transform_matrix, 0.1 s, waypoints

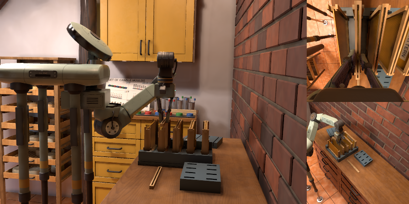R 495 -209 178, 0 0 -100, 99 -17 0, 13. Base. Camera 439 -1553 411, 1 99 -12, 100 0 2
matrix: 0.170 0.985 0.000 0.495 0.985 -0.170 -0.001 -0.209 -0.001 0.000 -1.000 0.178; gripper: 0.013
base: 0.000 0.000 0.000

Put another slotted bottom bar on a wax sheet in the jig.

matrix: 0.164 0.987 0.002 0.496 0.987 -0.164 -0.002 -0.209 -0.002 0.002 -1.000 0.175; gripper: 0.000
